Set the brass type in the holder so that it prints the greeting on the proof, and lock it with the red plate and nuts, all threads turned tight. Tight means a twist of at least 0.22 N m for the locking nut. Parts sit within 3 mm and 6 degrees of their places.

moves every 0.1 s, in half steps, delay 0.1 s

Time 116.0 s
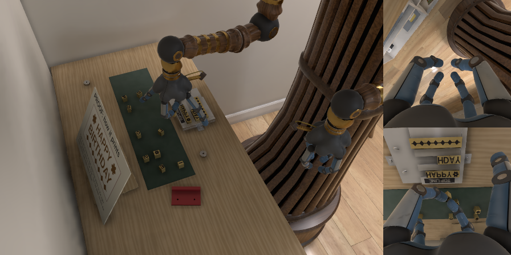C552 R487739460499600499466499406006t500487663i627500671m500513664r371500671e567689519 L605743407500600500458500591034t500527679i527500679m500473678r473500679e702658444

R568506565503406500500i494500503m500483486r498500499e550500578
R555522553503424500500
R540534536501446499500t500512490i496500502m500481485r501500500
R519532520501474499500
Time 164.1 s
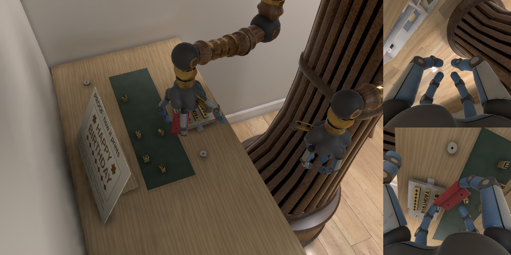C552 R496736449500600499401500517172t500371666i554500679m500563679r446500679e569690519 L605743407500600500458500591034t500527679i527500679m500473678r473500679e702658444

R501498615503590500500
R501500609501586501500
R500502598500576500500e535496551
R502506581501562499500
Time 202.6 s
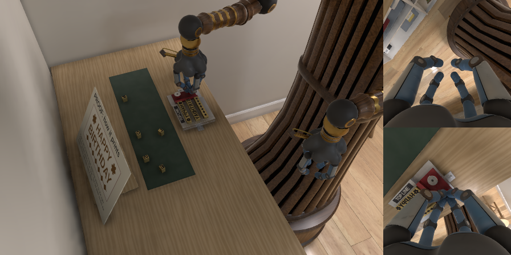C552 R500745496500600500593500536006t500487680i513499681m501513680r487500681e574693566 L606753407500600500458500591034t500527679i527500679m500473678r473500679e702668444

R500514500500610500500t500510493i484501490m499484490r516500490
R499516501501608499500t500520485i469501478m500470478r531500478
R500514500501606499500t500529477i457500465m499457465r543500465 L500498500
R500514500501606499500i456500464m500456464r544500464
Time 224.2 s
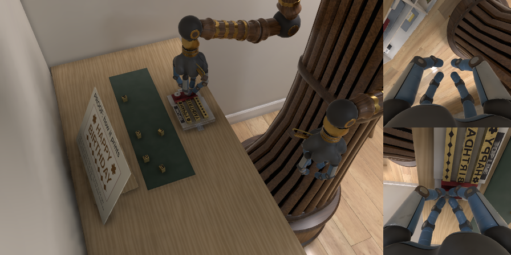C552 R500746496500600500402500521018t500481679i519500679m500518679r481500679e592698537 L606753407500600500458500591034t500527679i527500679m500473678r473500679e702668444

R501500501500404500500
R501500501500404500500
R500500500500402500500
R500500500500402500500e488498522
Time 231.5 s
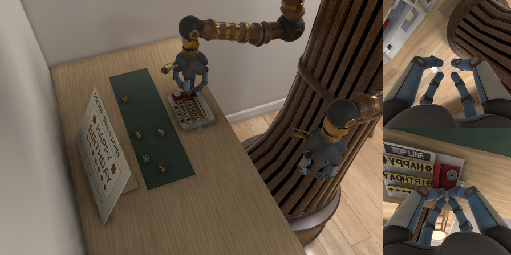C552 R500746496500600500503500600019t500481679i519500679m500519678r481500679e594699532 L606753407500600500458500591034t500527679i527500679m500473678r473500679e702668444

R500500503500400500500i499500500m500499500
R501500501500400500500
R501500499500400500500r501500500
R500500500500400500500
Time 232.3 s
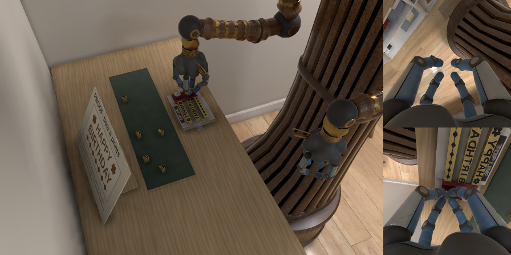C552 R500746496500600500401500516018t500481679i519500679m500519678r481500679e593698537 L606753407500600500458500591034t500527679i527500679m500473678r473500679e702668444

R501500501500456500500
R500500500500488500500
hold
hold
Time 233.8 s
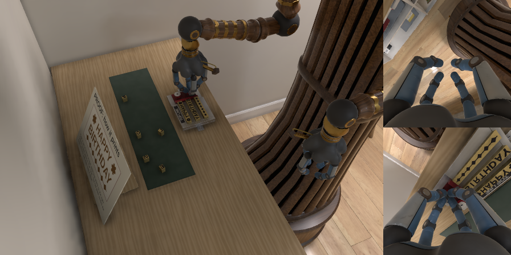C552 R500747496500600500403500477011t500485679i516500680m500516680r484499680e592698539 L606753407500600500458500591034t500527679i527500679m500473678r473500679e702668444

R501510501500578500500
R503510500501596499500m500493499
R504510501501598499500t500499501
R506510503499598499500t500507496i487501493m498486491r513500493
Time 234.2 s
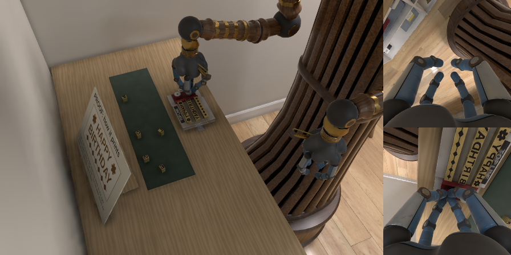C552 R499747496499600500403499526006t500486678i515499679m502512680r484500679e593698536 L606753407500600500458500591034t500527679i527500679m500473678r473500679e702668444

R507510501499598499500t500518489i473501482m497472479r527499482
R506510500500598497500t500527481i462501470m497460466r539499470
R506510500500598497500
R504510498499598499500e508498494
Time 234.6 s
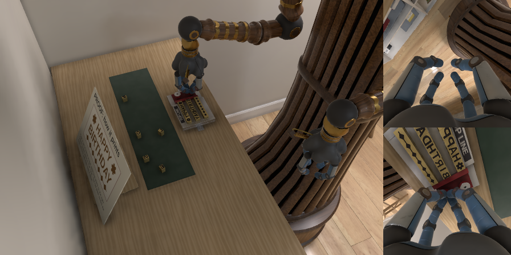C552 R499747496500600500446500584005t500486678i513499678m503511679r485501678e594699533 L606753407500600500458500591034t500527679i527500679m500473678r473500679e702668444

R506510497500598500500
R506510497500598500500
R503510497499598499500
R503510497499596499500
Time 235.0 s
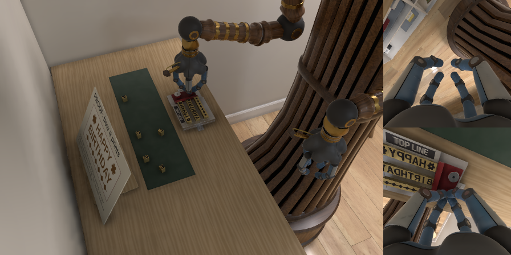C552 R500747497500600501527499596005t500487678i513499678m503511679r485501678e595698530 L606753407500600500458500591034t500527679i527500679m500473678r473500679e702668444

R503510497500596500500
R501510496499582501500
R501510496499546501500
hold
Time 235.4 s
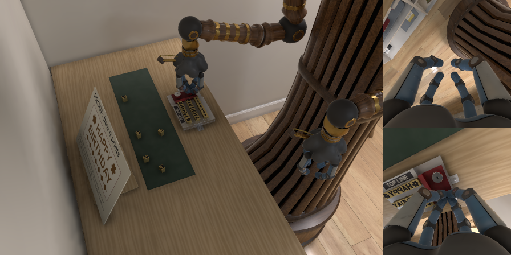C552 R500747497500600500579500562005t500486678i513499678m503511679r485501678e597698527 L606753407500600500458500591034t500527679i527500679m500473678r473500679e702668444

hold
R500502497t500526482
R500496497499492499500t500521486i470501478m497467474r532499477
R498496496499458499500t500508494i487501491m497486489r515499490
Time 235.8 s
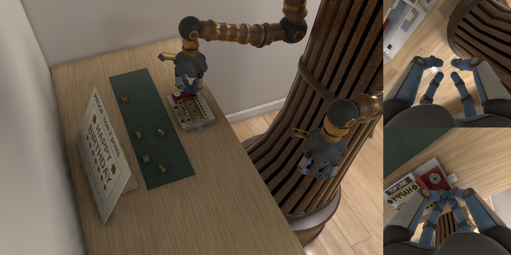C552 R500747497500600501579500561005t500486678i513499678m503511679r485501678e596698527 L606753407500600500458500591034t500527679i527500679m500473678r473500679e702668444

R501496496499422501500t500497500i503501500m497504498r500499499
R501496496499406501500t500494501i506500501m497507499r496499500
R500496497499402501500t500493502i506500501m498508500r495499501
R500498500500400500500t500496502m499506502
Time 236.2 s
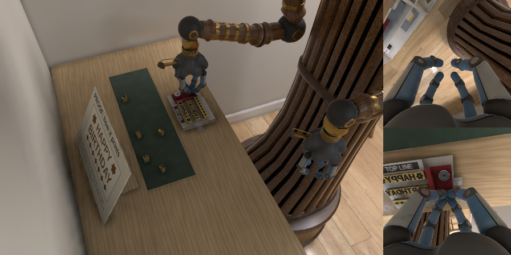C552 R500746496500600500543500590010t500484677i515500678m500514677r485500677e596698529 L606753407500600500458500591034t500527679i527500679m500473678r473500679e702668444

R501500501500402500500i502500501m500502501r498500501
R500500500499404499500t500501500i500500501
R500500500499404499500
R500500500500402500500i499500500
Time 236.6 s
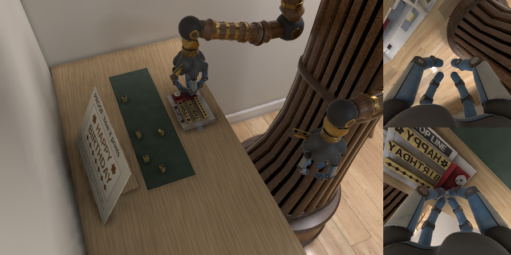C552 R500746496500600500469500595019t500480679i520500679m500519679r481500679e594698532 L606753407500600500458500591034t500527679i527500679m500473678r473500679e702668444

R501500501500402500500
R501500501500426500500
R500500500500466500500
R500500500500492500500
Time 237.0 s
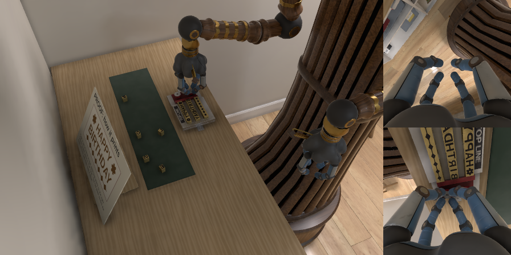C552 R500746496500600500416500555018t500481679i519500679m500519679r481500679e594698535 L606753407500600500458500591034t500527679i527500679m500473678r473500679e702668444

hold
hold
R501502501t500505500i494500500m500495500r505500500
R501504501
Rt500505500i494500500m500495500r506500500
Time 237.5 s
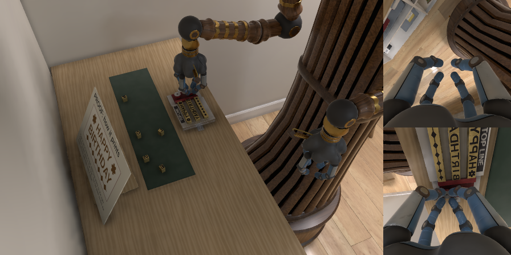C552 R500746496500600500414500551016t500482679i518500679m500518679r481500679e593698535 L606753407500600500458500591034t500527679i527500679m500473678r473500679e702668444

R500502500t500505500i493500499m500494500r506500500
R500508503t500505500i492500499m500494500r506500500
R501514501t500506500i492500499m500494500r507500499
R501522501t500503499i496500498m500497498r505501498
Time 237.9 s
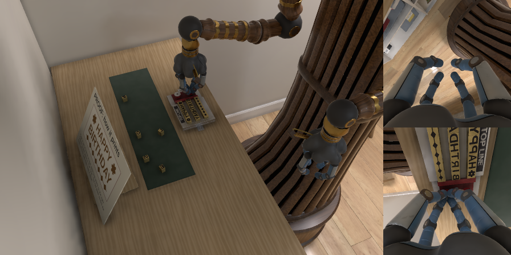C552 R500746496500600500414500551005t500488680i513500681m500513680r486499681e593698535 L606753407500600500458500591034t500527679i527500679m500473678r473500679e702667444

R501528501501504499500t500512492i481500488m501482488r519500488
R501530501500530497500t500522484i467500475m501468476r533500476
R501530501499558499500t500529478i457500464m500458465r543500465
R501528501499570499500m500458466
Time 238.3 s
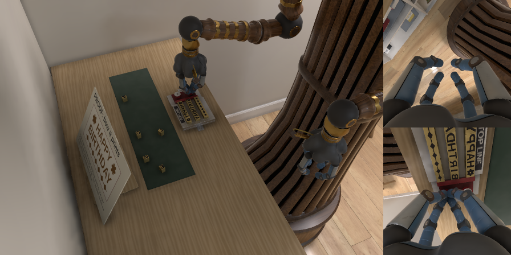C552 R500746496499600500420500559004t500489679i513499680m500513680r487500680e593698535 L606753407500600500458500591034t500527679i527500679m500473678r473500679e702667444

R501528501500572497500
R501528501500572497500
R501528501501572499500e507500498
R501528501501572499500
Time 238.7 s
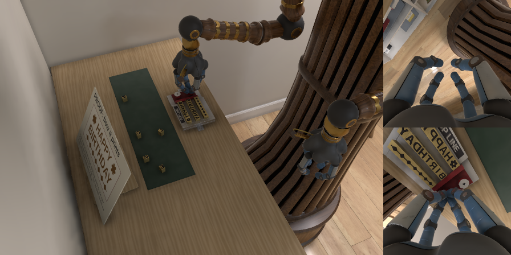C552 R500746496499600500467500594003t500489679i513498681m501513680r487501680e595698532 L606753407500600500458500591034t500527679i527500679m500473678r473500679e702668444

R501528501500566497500
R501528501499542499500
hold
hold
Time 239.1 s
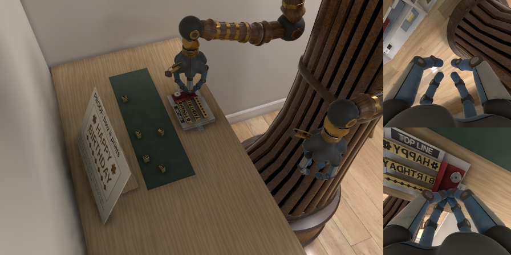C552 R500746496499600500505500600003t500489679i513498681m501513680r487501680e595698531 L606753407500600500458500591034t500527679i527500679m500473678r473500679e702668444

hold
R500528500500532497500
R500528500500562497500
R500528500500570497500
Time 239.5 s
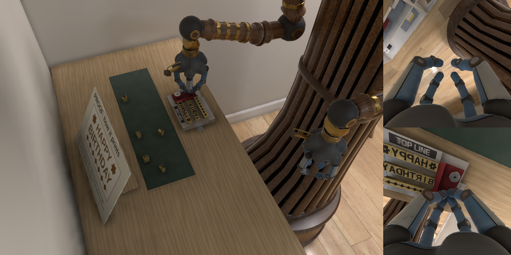C552 R500746496499600500514500599003t500490679i513498681m501513680r487501680e595698531 L606753407500600500458500591034t500527679i527500679m500473678r473500679e702668444

R501528501499572499500
R501528501499574499500
R501528501500568497500
R500528500500542497500
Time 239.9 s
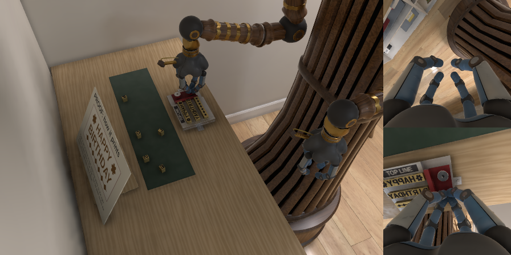C552 R500746496499600500566500575004t500489679i513495680m504513680r487504680e596698528 L606753407500600500458500591034t500527679i527500679m500473678r473500679e702668444

R500528500499516499500
hold
hold
R500528500500526497500
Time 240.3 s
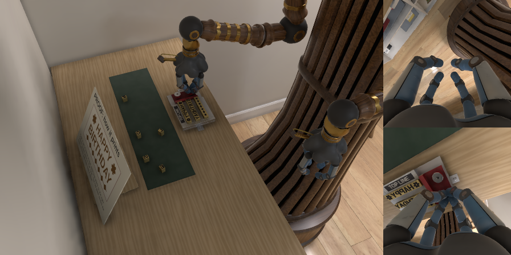C552 R500746496499600500575500567004t500489679i513494680m506513680r488505680e596698527 L606753407500600500458500591034t500527679i527500679m500473678r473500679e702668444

R500528500500544497500
R500528503499532499500i457506465
hold
hold
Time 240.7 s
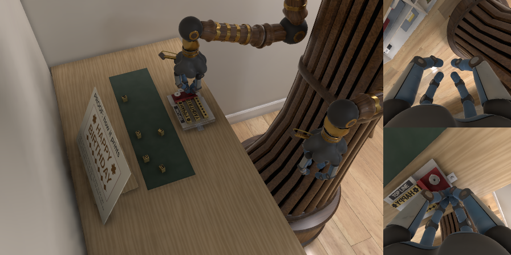C552 R500746496499600500586501550004t500489679i513493680m508513680r488508679e597698526 L606753407500600500458500591034t500527679i527500679m500473678r473500679e702668444

Rt500528480i457505466m493459467r541495467
Rt500519486i468505476m493469477r530495477
Rt500502495i491504491m493491491r508496492
Rt500489500i508504498m493508499r491496499
Rt500489501i510504500m496511500r489496500
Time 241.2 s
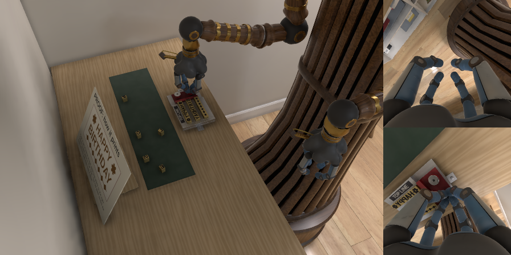C552 R500747496499600500587501550006t500488676i515494677m506514677r486507677e597698526 L606753407500600500458500591034t500527679i527500679m500473678r473500679e702668444

Rt500488503i510505501m495511502r488492502
Rt500487505i508505501m494511503r490494502
Rt500484507i502503501m495505501r495495502
R500510500t500483508i499501500m498500500r494496502
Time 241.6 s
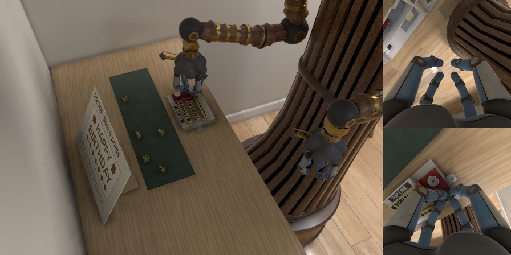C552 R500748496499600500587501550026t500479677i525500679m500525679r480501676e597698526 L606753407500600500458500591034t500527679i527500679m500473678r473500679e702668444

R501492499m500498500r494497504
R499472499500496500500t500502500m501497500r492497504
R497476497500468500500t500509496i493500497m501493497r503500499
R496492499501438499500t500512495i490500496m500491495r510501495
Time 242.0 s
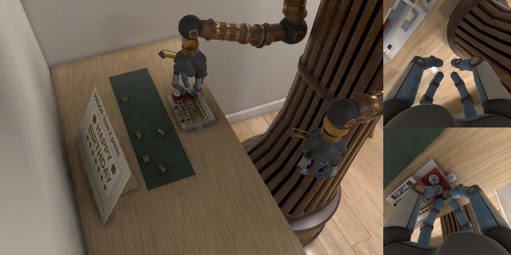C552 R499745496500600499581501558028t500475680i522500678m500522679r475498679e596698527 L606753407500600500458500591034t500527679i527500679m500473678r473500679e702668444

R496500499501418499500t500502500i501500501m500501501r502502500
R493500499500406500500t500498501m500504502
R494500497500402500500t500497502
R494500497500404500500
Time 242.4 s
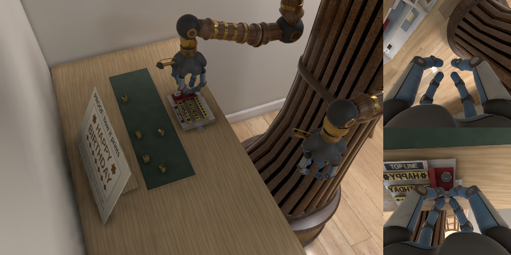C552 R498744496500600500535500594024t500478679i521500678m500522678r478500679e594699528 L606753407500600500458500591034t500527679i527500679m500473678r473500679e702668444

R494500497500404500500
R493500499500402500500
R493500499500404500500
R491500498499404499500
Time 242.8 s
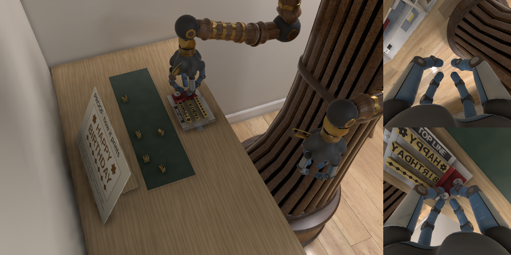C552 R497744495500600501462499593026t500477679i522500679m500523679r478500679e591699531 L606753407500600500458500591034t500527679i527500679m500473678r473500679e702668444

R493500496499402499500
R494500497500402500500
R494500497500404500500
R494500497500404500500
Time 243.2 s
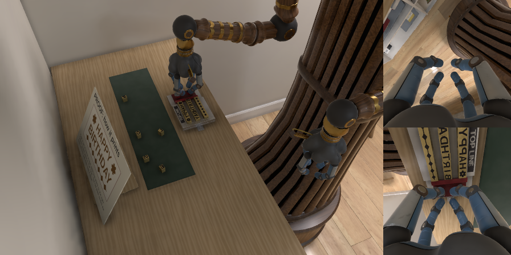C552 R495744494500600500406500534026t500477679i523500679m500523679r478500679e588699532 L606753407500600500458500591034t500527679i527500679m500473678r473500679e702668444

R493500499500404500500
R493500499500404500500
R494500497500402500500
R494500497500402500500
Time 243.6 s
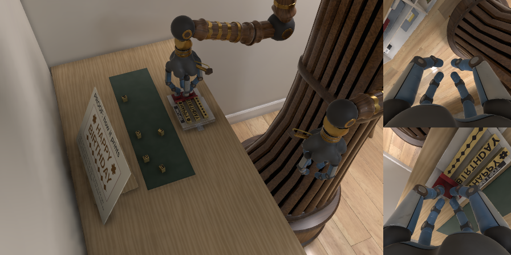C552 R494744494500600500405500470026t500477679i523500679m500523679r478500679e587699533 L606753407500600500458500591034t500527679i527500679m500473678r473500679e702668444

R493500496500404500500
R493500496500404500500
R493500499500404500500
R494500497500404500500
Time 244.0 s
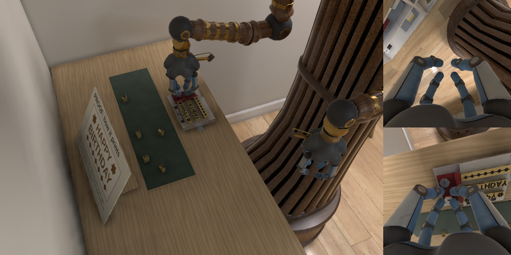C552 R492745493500600500450500413026t500477679i523500679m500523679r478500679e584700534 L606753407500600500458500591034t500527679i527500679m500473678r473500679e702668444

R494500497500406500500
R494500497500408500500
R494498497500408500500
R493498499500406500500
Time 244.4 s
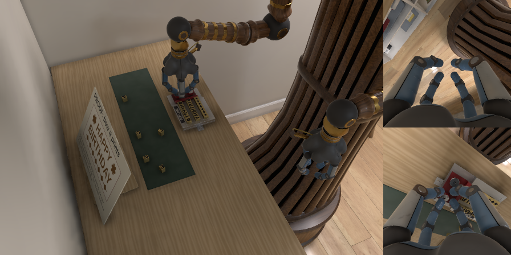C552 R490745492500600500528500404026t500477679i523500679m500523679r478500679e582700534 L606753407500600500458500591034t500527679i527500679m500473678r473500679e702668444

R494500497500406500500
R496500499499408501500
R496500499499408501500
R494498500500406500500
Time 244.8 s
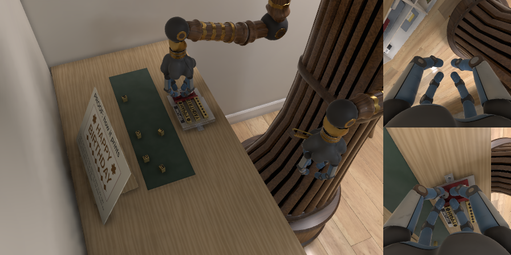C552 R489745492500600500579500439026t500477679i523500679m500523679r478500679e580700534 L605753407500600500458500591034t500527679i527500679m500473678r473500679e702668444

R494498497500406500500
R494500497500414500500
R494500497500422500500
R497500497499450501500
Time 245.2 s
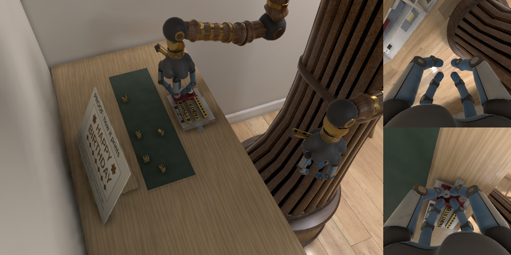C552 R487745491501600500600499503026t500477679i523500679m500523679r478500679e579700534 L605753407500600500458500591034t500527679i527500679m500473678r473500679e702668444

R500498500499482501500
R501498501
R501500501500500500500
hold
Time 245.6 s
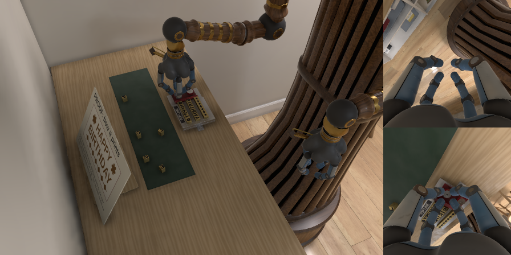C552 R487745491500600500598500518026t500477679i523500679m500523679r478500679e578700534 L606753407500600500458500591034t500527679i527500679m500473678r473500679e702668444

Rt500502500i498500500m500499500r502500500
R500504500t500506500i495500500m500496500r505500500
R501510501
R501512501t500506500i494500500m500495500r506500500
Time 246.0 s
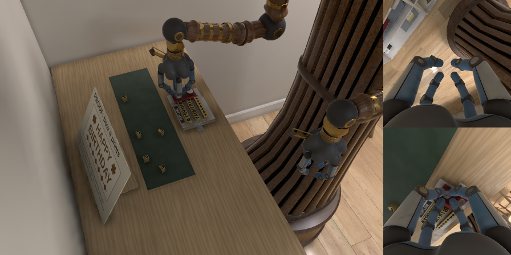C552 R487745491500600500598500518020t500481679i520500679m500521679r480500679e578700534 L605753407500600500458500591034t500527679i527500679m500473678r473500679e702668444

R501510501500502500500t500506500i494500500m500495500r506500500
R501506501500532500500t500500499i494500500m500498500r500500499
R503506503500572500500t500506496i492500495m500492495r509499495
R501508501501592499500
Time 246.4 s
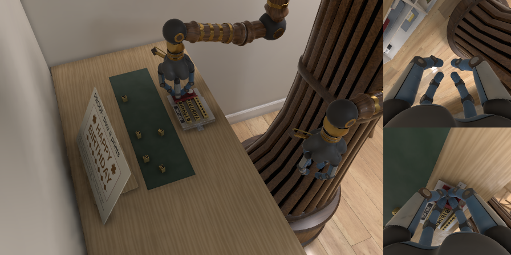C552 R487746491500600499600500492013t500485678i516499680m500517679r483502679e579700534 L606753407500600500458500591034t500527679i527500679m500473678r473500679e702668444

R501506501501596499500t500505498m499494496
R501508501500596500500t500502499i494501497m499495498
R501508501500596500500t500502499i493501496m499494497r508498496
R501508501501596499500t500503498i492501495m499493496r509498495
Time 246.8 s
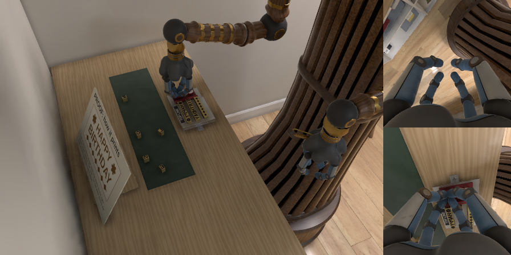C552 R487746491500600499570500428006t500489677i514499678m501515677r485501678e580700533 L606753407500600500458500591034t500527679i527500679m500473678r473500679e702668444

R500508503501596499500t500504498i490501495m499492496r510499495
R500508503500596500500i489501494m499491495r511498494
R500508503500598500500t500505497i488501493m499490494r513498493
R500508503501598499500t500506496i487501492m499489493r514498492
